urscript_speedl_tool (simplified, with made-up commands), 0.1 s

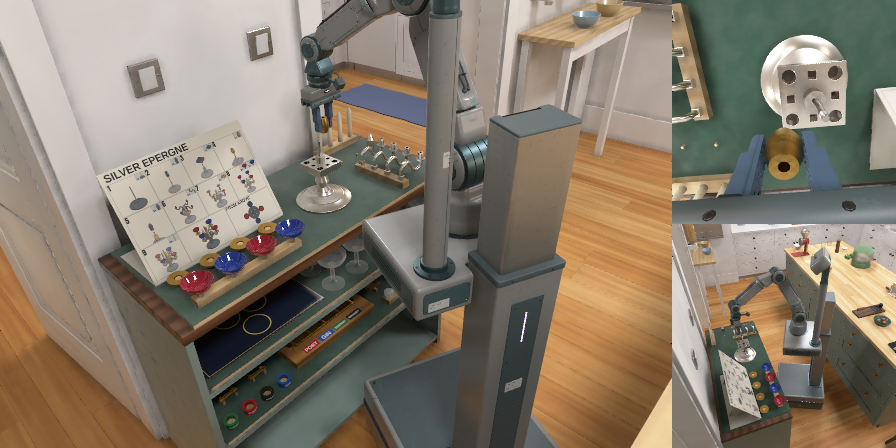R -77 602 1418, 0 100 1, -71 1 -70, 31. Base. Camera 839, -4 55 83, 100 7 0

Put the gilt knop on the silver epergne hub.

speedl(in_tool([0.044, 0.099, -0.024, 0.00, 0.00, 0.00]), a=5)
rq_move(254)
set_base([0.000, 0.000, 0.00])
